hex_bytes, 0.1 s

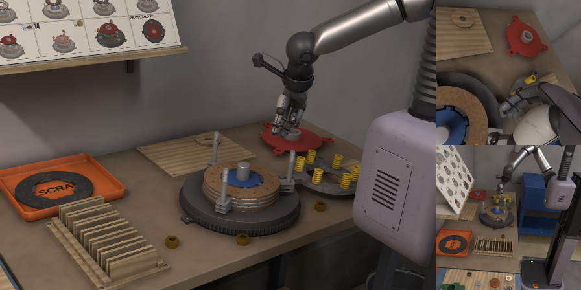R 172 502 1206, -30 91 -28, 42 39 82, 32, tips 12 17 104, 20 62 105, 5 62 105, -8 34 55. Base. Camera 676, 3 41 91, 100 -8 0

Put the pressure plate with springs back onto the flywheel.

7DB8537C485E859945946800800800800800800800800800800800800800800800
